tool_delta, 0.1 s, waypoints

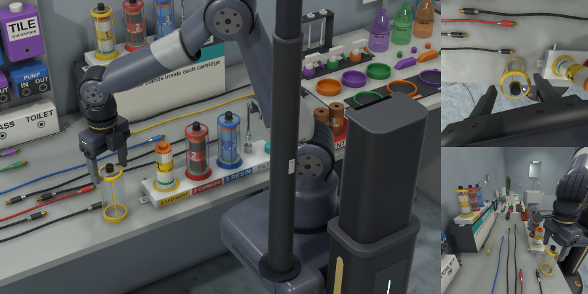R -275 1012 1348, 0 100 0, 66 0 75, 74. Base. Camera 1949, -1 58 82, 100 2 0

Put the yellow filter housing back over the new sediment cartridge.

R499500520500500500500 B500500500
